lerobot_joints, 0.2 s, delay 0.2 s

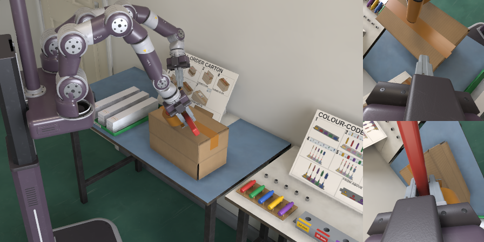R joints 7 7 51 98 0 -7 88, 484 -241 1038, 49 -6 -87, -86 7 -50, 26. L joints 0 61 12 55 -138 -70 27, 563 50 1037, -16 -62 -77, -77 56 -30, 0. Torso joints 833. Base. Camera -119 -1647 2014, 32 78 -54, 93 -37 0
{"right_j1.pos": 7.0, "right_j2.pos": 7.3, "right_j3.pos": 51.0, "right_j4.pos": 98.2, "right_j5.pos": 0.0, "right_j6.pos": -6.5, "right_j7.pos": 88.0, "right_grip.pos": 28, "left_j1.pos": 0.0, "left_j2.pos": 60.8, "left_j3.pos": 11.6, "left_j4.pos": 55.4, "left_j5.pos": -138.5, "left_j6.pos": -69.6, "left_j7.pos": 27.2, "left_grip.pos": 0, "t1.pos": 832.9, "forward.pos": 0.0, "left.pos": 0.0, "turn_left.pos": 0.0}

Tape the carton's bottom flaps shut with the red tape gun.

{"right_j1.pos": 12.7, "right_j2.pos": 14.9, "right_j3.pos": 45.4, "right_j4.pos": 93.0, "right_j5.pos": -4.5, "right_j6.pos": 4.2, "right_j7.pos": 103.8, "right_grip.pos": 0, "left_j1.pos": 0.0, "left_j2.pos": 60.7, "left_j3.pos": 11.7, "left_j4.pos": 55.6, "left_j5.pos": -138.4, "left_j6.pos": -69.5, "left_j7.pos": 27.1, "left_grip.pos": 0, "t1.pos": 833.0, "forward.pos": -0.1, "left.pos": 0.1, "turn_left.pos": 0.0}
